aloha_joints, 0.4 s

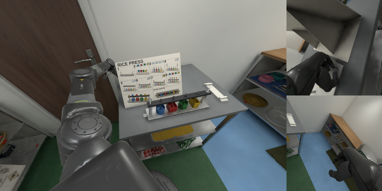R joints 140 71 -104 103 -89 82 -148, 474 -369 324, 0 0 -100, 100 0 0, 12, tips 14 28 125, 15 66 126, 6 43 74, -10 41 66, -22 39 60. L joints 69 81 -80 41 139 -80 -119, 378 673 10, 19 9 -98, -43 90 0, 5, tips 18 -32 105, 19 -59 106, 7 -44 70, -10 -40 63, -21 -39 56. Torso joints 229. Base. Head 50 41. Camera 96 66 519, 42 58 -70, 76 -64 -8
[1.206, 1.413, -1.403, 0.708, 2.434, -1.391, -2.082, 0.05, 0.018, -0.032, 0.105, 0.019, -0.059, 0.106, 0.007, -0.044, 0.070, -0.010, -0.040, 0.063, -0.021, -0.039, 0.056, 2.452, 1.236, -1.820, 1.796, -1.557, 1.436, -2.586, 0.12, 0.014, 0.028, 0.125, 0.015, 0.066, 0.126, 0.006, 0.043, 0.074, -0.010, 0.041, 0.066, -0.022, 0.039, 0.060, 0.229, 0.000, 0.000, 0.000, 0.874, 0.712]

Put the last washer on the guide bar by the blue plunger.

[1.245, 1.437, -1.380, 0.740, 2.387, -1.417, -2.038, 0.00, 0.018, -0.035, 0.106, 0.019, -0.056, 0.108, 0.006, -0.043, 0.074, -0.010, -0.040, 0.066, -0.021, -0.039, 0.059, 2.452, 1.236, -1.820, 1.797, -1.557, 1.435, -2.586, 0.12, 0.015, 0.028, 0.125, 0.015, 0.066, 0.126, 0.006, 0.043, 0.074, -0.010, 0.041, 0.066, -0.021, 0.039, 0.059, 0.229, 0.000, 0.000, 0.000, 0.872, 0.712]
